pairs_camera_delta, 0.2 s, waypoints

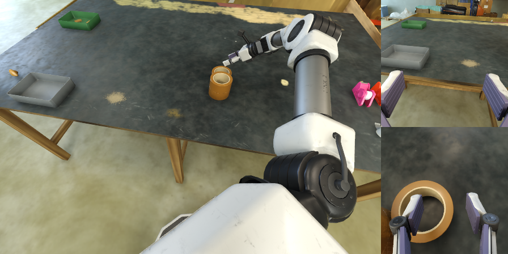R 200 -354 887, -64 4 77, 52 -71 47, 56. L -561 67 422, 5 -78 62, 100 5 -2, 96. Camera 637, 0 -56 -83

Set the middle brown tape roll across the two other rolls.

R: position x=+1 y=+12 z=-53 rotation rx=-0.7 ry=-1.3 rz=-1.9 | L: position x=+0 y=+0 z=+0
